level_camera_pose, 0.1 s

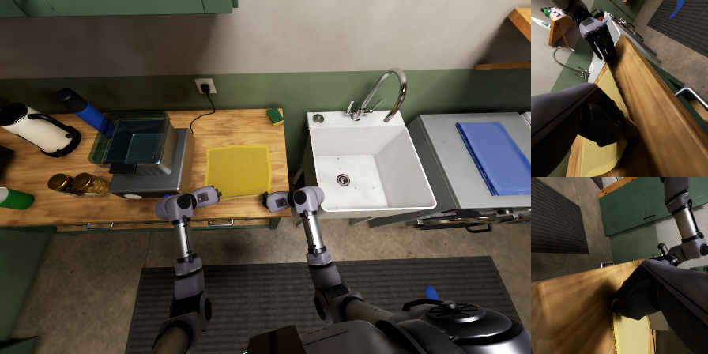R 19 791 211, -33 82 47, -86 -6 -50, 0, tips 12 42 125, 21 51 126, 5 52 126, -11 46 122, -28 48 109. L -235 791 226, -7 91 40, -97 3 -23, 0, tips 14 -44 122, 21 -56 127, 5 -55 126, -11 -47 122, -28 -49 110. Base. Camera 1712, 0 92 38, 100 0 0
R505698303467582547414494450000t500500500i500500500m500500500r500500500l500500500 L441698307493591540403503477000t500500500i500500500m500500500r500500500l500500500 B500500500

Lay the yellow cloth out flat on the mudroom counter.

Rt505517491i500497497m500504498r499509500l497513503 L441698306493591540403503477000t508461473i498530484m500517491
